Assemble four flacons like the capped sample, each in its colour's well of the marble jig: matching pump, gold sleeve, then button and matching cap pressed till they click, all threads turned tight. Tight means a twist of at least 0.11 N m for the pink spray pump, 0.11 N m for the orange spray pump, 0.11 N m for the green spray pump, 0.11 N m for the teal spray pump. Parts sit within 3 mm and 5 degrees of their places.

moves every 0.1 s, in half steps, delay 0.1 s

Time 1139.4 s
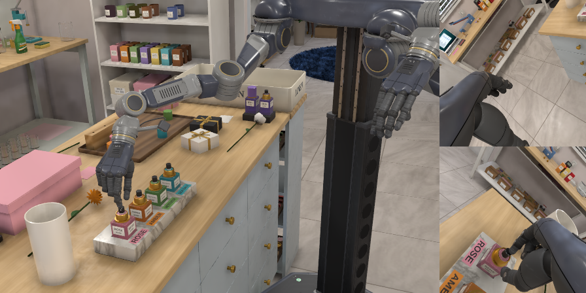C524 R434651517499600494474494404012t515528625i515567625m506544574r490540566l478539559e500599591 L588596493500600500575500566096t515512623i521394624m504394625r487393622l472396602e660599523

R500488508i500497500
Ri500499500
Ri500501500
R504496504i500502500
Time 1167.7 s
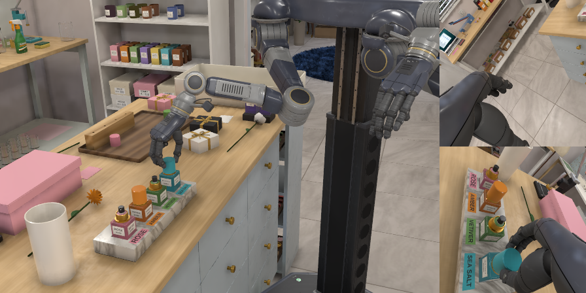C524 R457652572499600498421498439029t515524624i523568625m505568625r490543556l478542551e551619590 L587596493500600500575500566096t515512623i521394624m504394625r487393622l472396602e660599523

Rt500498500i500501500m500501500
Rt500498500i499503500m500503500
R502494504t501498500i499504500m500504500
R500486504t500493500i500508500m500508500r500499502l500499501
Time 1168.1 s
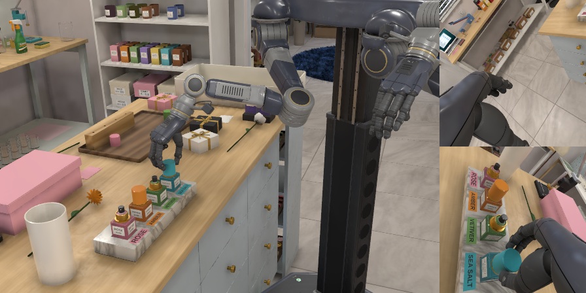C524 R457654572499600498421498439034t515521624i523571626m505571626r490543556l478542551e551620590 L587596493500600500575500566096t515512623i521394624m504394625r487393622l472396602e660599523

R500460502t500492500i501509500m500509500r500497503l501497503
R500438512t500494500i501505500m501505500r500499505l501498505e486468480
R495444554500504500500t500498500r500499503e480472482
R490462600500508500500r500500502l500500502e468488489
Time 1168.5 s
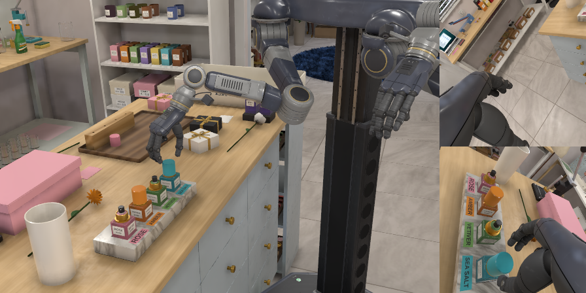C524 R457645572499600498421498439050t515514624i523579626m506579626r490541559l479539554e550616588 L587596493500600500575500566096t515512623i521394624m504394625r487393622l472396602e660599523

R488482626500510500500t500501500r500500504l500500502e456502495
R487494634500512500500e444506501
R487500636500514500500e434508505
R487500636500514500500r500500502l500500502e420506508
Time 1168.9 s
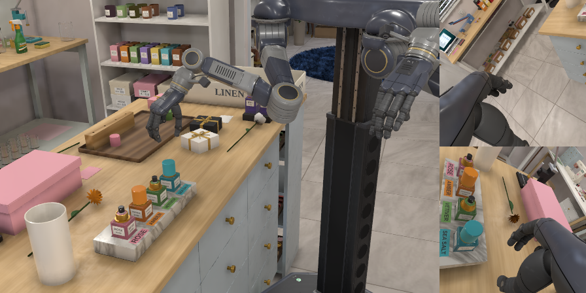C524 R455640597498600498417497445049t515514624i524579626m506579626r490541563l478539557e541616587 L587596493500600500575500566096t515512623i521394624m504394625r487393622l472396602e660599523

R487502634502516498500e408504514
R485500634502518498500r500499501e400502522
R487500636500518500500r500499501l501500501e393502534
R487500636500518500500e391500546
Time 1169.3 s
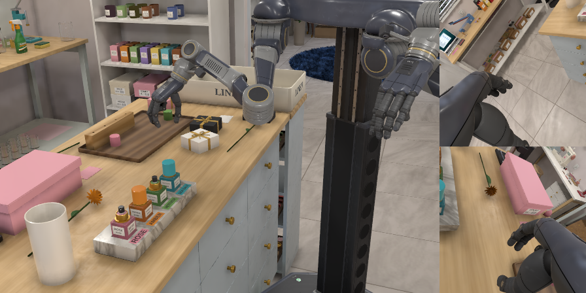C524 R452640627498600499410498456049t515515624i524579626m506579626r490541565l478539559e521617590 L587596492500600500575500566096t515512623i521394624m504394625r487393622l472396602e660599523

R487500636500520500500e391500558
R487500636500520500500e395498570
R487500636500520500500e400494584
R485500636502520500500e412492590
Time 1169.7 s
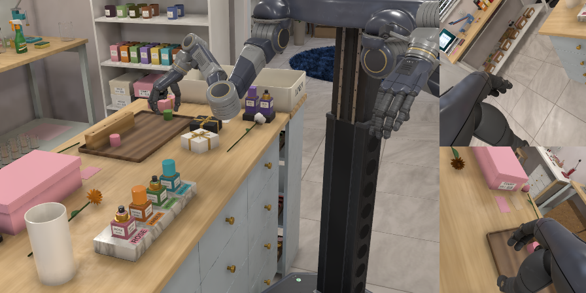C524 R449640656498600499405498469049t515515624i524579626m506579626r490540566l479539559e496616602 L587596493500600500575500566096t515512623i521394624m504394625r487393622l472396602e660599523

R487500636502520500500e424492595
R489500636500520500500e432486601
R487500636500518500500e442482603
R487500634502518502500e456482605
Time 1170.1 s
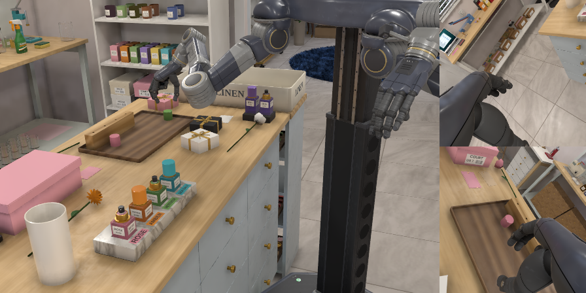C524 R445640686498600499401498483049t515515624i524579626m506579626r490540566l479539559e478614624 L587596493500600500575500566096t515512623i521394624m504394625r487393622l472396602e660599523

R489504634502518502500e468484603
R489510634502516500500e478484606
R489528630502514500500e490492602
R490548620502512502500e502502592
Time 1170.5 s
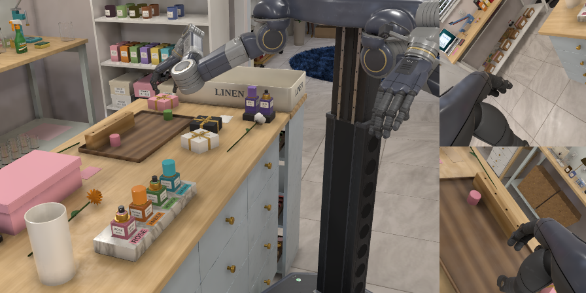C524 R442642715499600500400498496049t515515624i524579626m506579626r490540566l479539559e470610648 L587596493500600500575500566096t515512623i521394624m504394625r487393622l472396602e660599523

R492572598502508502500e513514572
R495590572502506500500e519524552
R495586540e517528526
R500570514502502502500e514526508
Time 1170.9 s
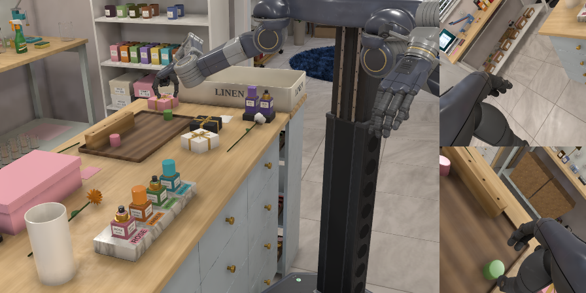C524 R440656737499600500400499502049t515515624i524579626m506579626r490540566l479539559e472612666 L587596493500600500575500566096t515512623i521394624m504394625r487393622l472396602e660599523

R500538502
hold
hold
R504500500
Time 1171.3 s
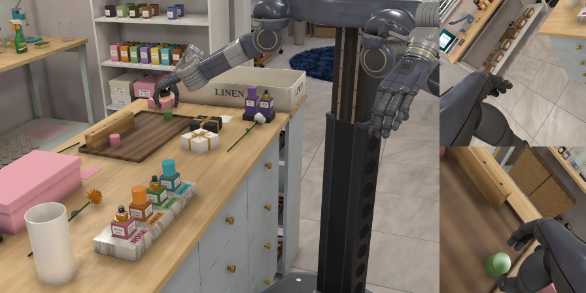C524 R440666739498600500400498503049t515515624i524579626m506579626r490540566l479539559e474615667 L587596493500600500575500566096t515512623i521394624m504394625r487393622l472396602e660599523

hold
hold
hold
R502500498
hold
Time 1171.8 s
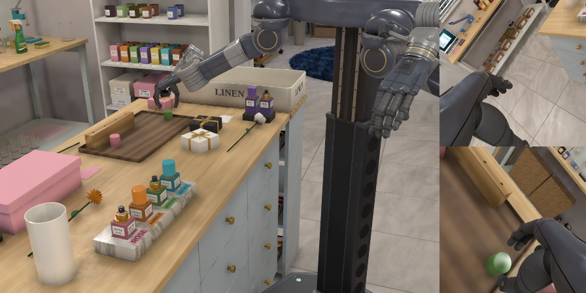C524 R440666739498600501400498503049t515515624i524579626m506579626r490540566l479539559e474615667 L587596493500600500575500566096t515512623i521394624m504394625r487393622l472396602e660599523

hold
hold
R502516502
R500534504
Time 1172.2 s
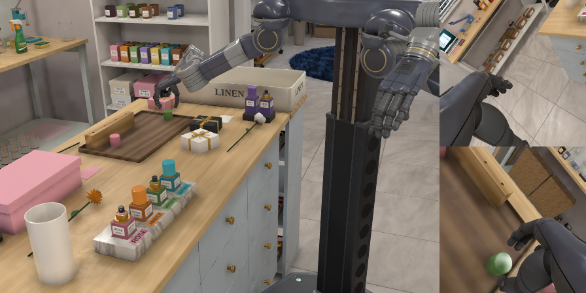C524 R440667739498600501400498503049t515515624i524579626m506579626r490540566l479539559e474615666 L587596493500600500575500566096t515512623i521394624m504394625r487393622l472396602e660599523

R500536504498502500500
R500530500
R502516500500500500500
R502504500
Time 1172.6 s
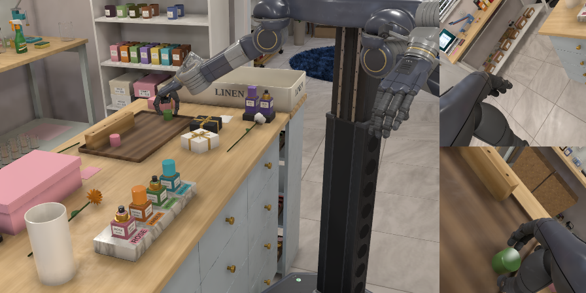C524 R440674739498600500400498504049t515515624i524579626m506579626r490540566l479539559e475618667 L587596493500600500575500566096t515512623i521394624m504394625r487393622l472396602e660599523

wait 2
Rt500505500i500495500m500494500
hold
Rt500505500i500494500m500494500
Rt500504500i500494500m500494500
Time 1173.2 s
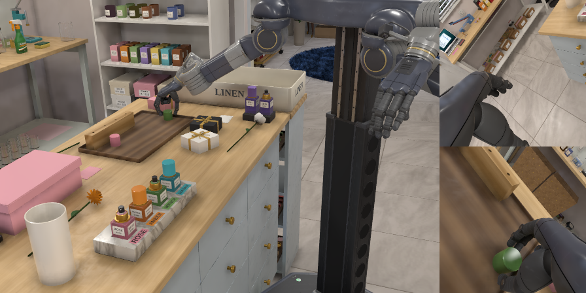C524 R440674739498600500400498503042t515518624i524576626m506575626r490540566l479539559e476619667 L587596493500600500575500566096t515512623i521394624m504394625r487393622l472396602e660599523

Rt500504500i500494500m500494500
Rt500504500i500494500m500494500
Rt500499500i500494500m500499500
Rt501513497i499494498m500494497r500500499l500500499
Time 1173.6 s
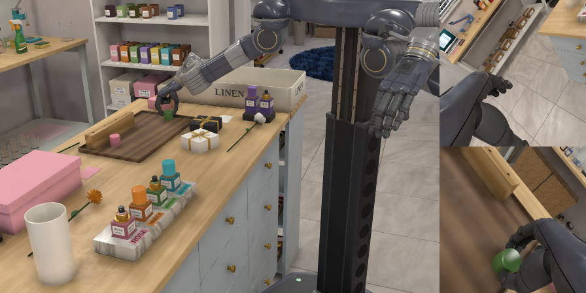C524 R440674739498600500400498503033t515521625i524569626m506569626r490540566l479539559e476619667 L587596493500600500575500566096t515512623i521394624m504394625r487393622l472396602e660599523

Rt502527492i499489496m499488494r500500497l500500498
Rt504538487i498484495m499484493l500500497
R502482500t503535488i498484495r500500497
R502450498t503535488i497483495m500483494r500500497l501501497
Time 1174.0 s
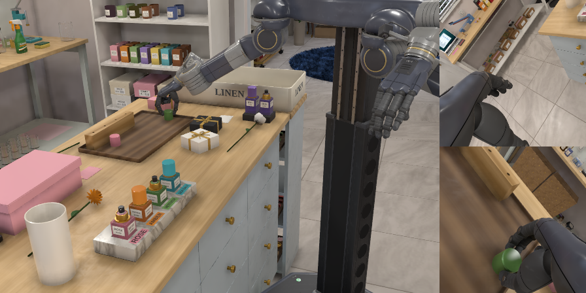C524 R440674739498600500400498503030t516523624i524568625m506567625r490540564l479539557e476619667 L587596493500600500575500566096t515512623i521394624m504394625r487393622l472396602e660599523

R502418488500498500500i497482494r500500497e480468488
R502396476r500500497l501501498e474460479
R505390454500496500500m499483493r500500497l500500498e477464464
R505398430500494500500e481472448
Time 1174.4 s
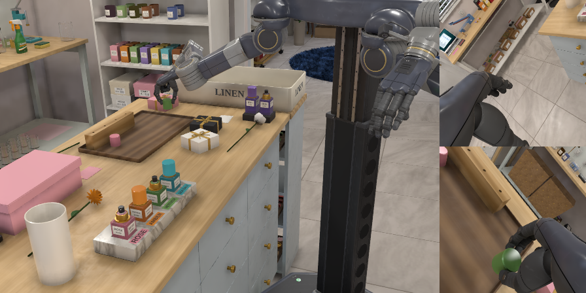C524 R440658736498600500400498503029t516523624i523568625m506567625r490540560l479540554e472613664 L587596493500600500575500566096t515512623i521394624m504394625r487393622l472396602e660599523

R506418408498492500500r500501497l500500498e487482430
R508444390498488500500e496494414
R508468378498486500500e508504404
R508486374498486498500t502535487r499501499l500501499e522516398
